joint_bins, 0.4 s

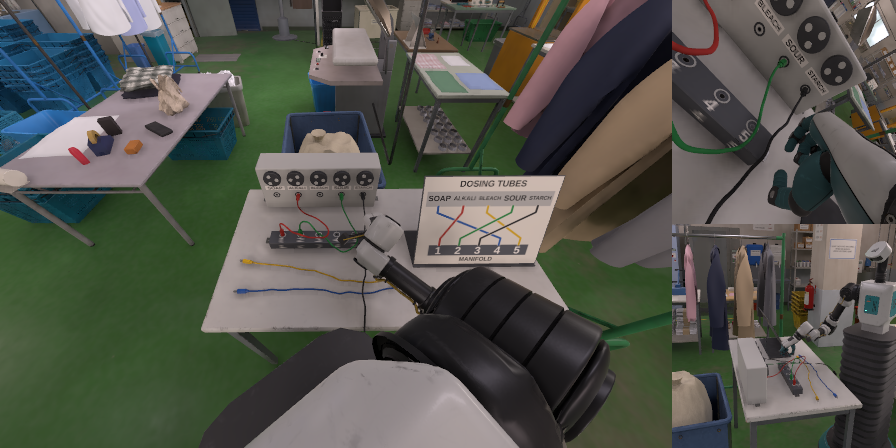R joints -18 30 121 -7 -75 43, 351 -411 893, -2 -20 -98, 87 -48 8, 14, tips 17 26 106, 17 67 108, 6 43 74, -10 40 66, -21 39 59. Torso joints 408. Base. Head -35 50. Camera 57 -49 1506, 52 -37 -77, -58 -81 0

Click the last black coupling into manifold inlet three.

92 137 147 143 164 66 38 128 128 128 128 128 128 128 128 128 128 128 128 128 128 128 128 128 128 128 128 128
